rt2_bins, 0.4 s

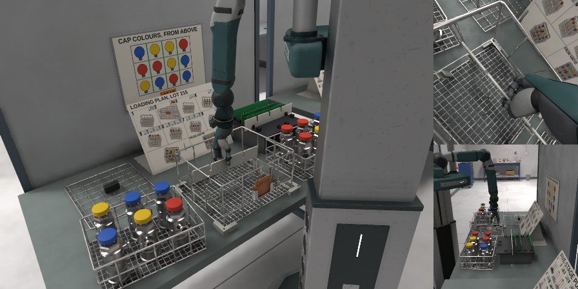R 132 372 855, -38 -49 -78, 49 61 -62, 0, tips 20 60 115, 23 69 97, 5 71 103. Base. Camera -835 268 1443, 87 14 -46, 13 -99 -6

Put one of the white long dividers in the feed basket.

0 126 128 122 128 128 128 255 128 128 128 128 128 128 128 128 128 128 128 128
